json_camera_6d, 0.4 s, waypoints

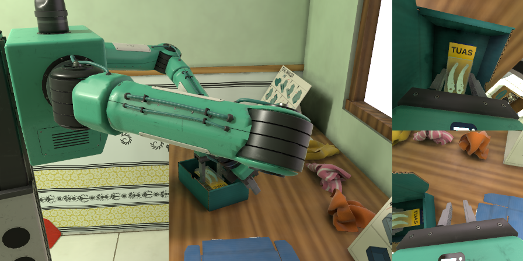R 162 164 1037, 50 68 54, 46 32 -83, 28. L 52 157 1242, 2 93 38, -89 19 -42, 55. Base. Camera 674, -1 -93 -38
{"right": {"position": [0.162, 0.164, 1.037], "rotation": [0.738, -0.658, 0.150, 0.457, 0.324, -0.828], "gripper": 0.028}, "left": {"position": [0.052, 0.157, 1.242], "rotation": [0.460, 0.330, -0.824, -0.888, 0.187, -0.421], "gripper": 0.055}, "base": [0.000, 0.000, 0.000]}

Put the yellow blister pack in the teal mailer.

{"right": {"position": [0.162, 0.163, 1.037], "rotation": [0.738, -0.658, 0.150, 0.457, 0.323, -0.829], "gripper": 0.028}, "left": {"position": [0.052, 0.181, 1.252], "rotation": [0.460, 0.327, -0.825, -0.888, 0.190, -0.420], "gripper": 0.047}, "base": [0.000, 0.000, 0.000]}
